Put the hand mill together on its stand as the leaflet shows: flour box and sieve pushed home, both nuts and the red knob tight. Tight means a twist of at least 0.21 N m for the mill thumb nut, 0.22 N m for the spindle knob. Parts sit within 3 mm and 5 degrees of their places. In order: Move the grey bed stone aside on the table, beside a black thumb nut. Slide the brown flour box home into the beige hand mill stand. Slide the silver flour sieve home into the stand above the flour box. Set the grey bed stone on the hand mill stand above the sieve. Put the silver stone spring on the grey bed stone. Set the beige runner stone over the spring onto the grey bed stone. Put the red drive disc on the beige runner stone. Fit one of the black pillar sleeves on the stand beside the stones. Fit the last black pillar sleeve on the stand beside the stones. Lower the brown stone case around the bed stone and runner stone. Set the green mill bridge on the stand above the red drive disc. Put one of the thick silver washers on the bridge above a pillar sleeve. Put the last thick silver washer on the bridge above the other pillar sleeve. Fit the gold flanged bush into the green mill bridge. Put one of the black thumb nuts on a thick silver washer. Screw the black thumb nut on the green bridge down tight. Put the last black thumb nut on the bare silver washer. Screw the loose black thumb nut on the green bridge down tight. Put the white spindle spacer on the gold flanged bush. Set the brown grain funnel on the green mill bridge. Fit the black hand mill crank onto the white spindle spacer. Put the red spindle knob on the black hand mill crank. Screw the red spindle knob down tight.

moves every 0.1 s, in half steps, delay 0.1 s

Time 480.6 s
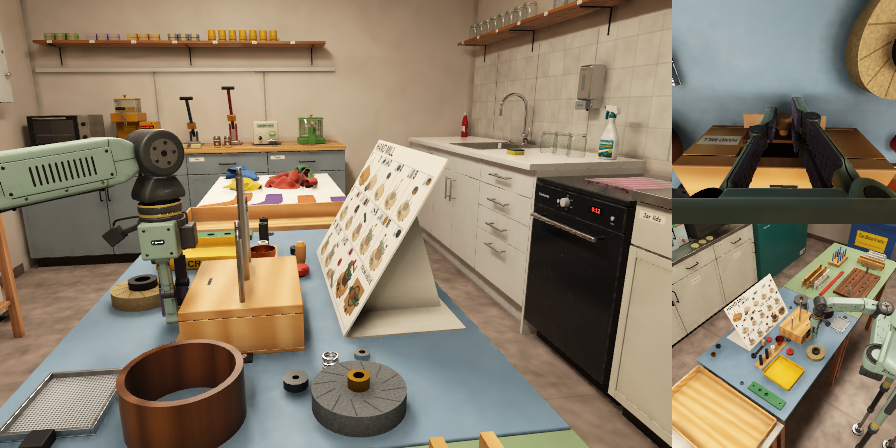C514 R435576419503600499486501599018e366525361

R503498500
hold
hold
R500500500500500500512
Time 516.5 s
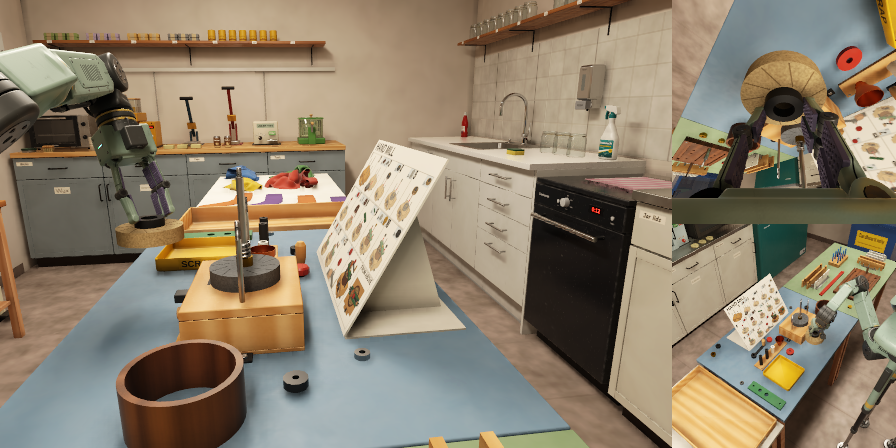C514 R420538443535591476558499581046e407499369

R571398468500452497500e459490456
R575402466499452499500e473500467
R579410465499454499500e474496475
R584418463499456499500e480498481
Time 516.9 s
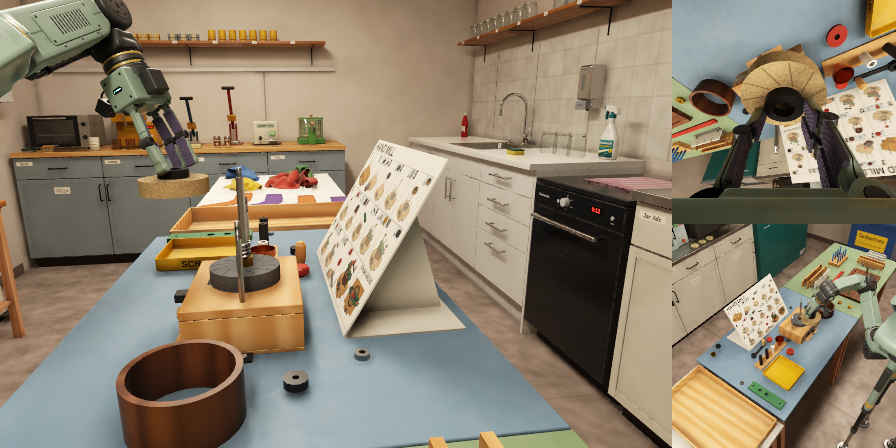C514 R436517435541590489527499596046e400498360

R590424459500458497500e495504490
R588440459500464497500
R579472465500472497500
R560504474500480497500
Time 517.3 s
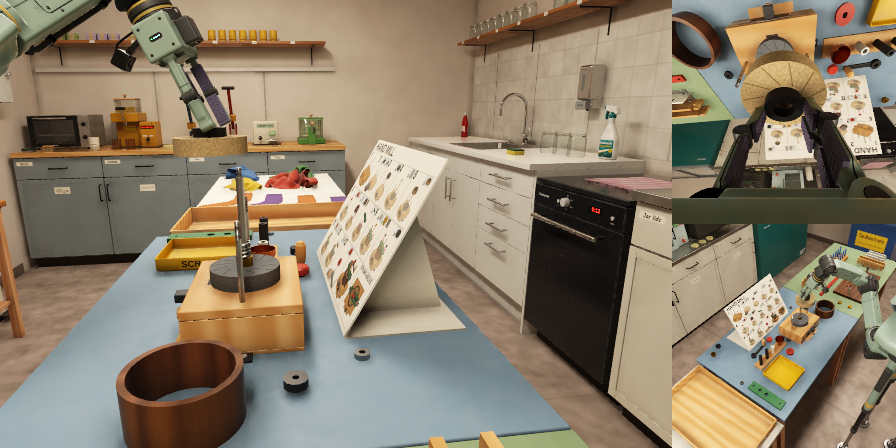C514 R455501426543590503497499600046e399499358

R535528486
R513542495500496500500
R501544501
R499542501
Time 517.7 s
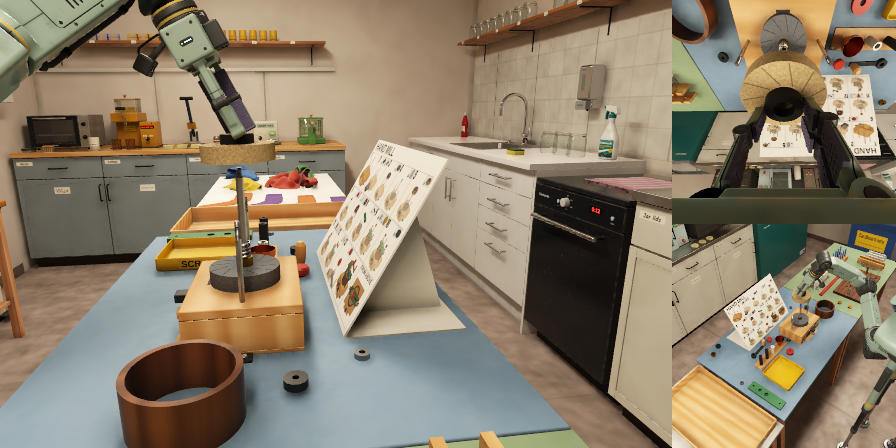C514 R464506422543590507487499599046e400505356

R497550503e484510479
R497564500e478512474
R497574500e486528474
R497580500
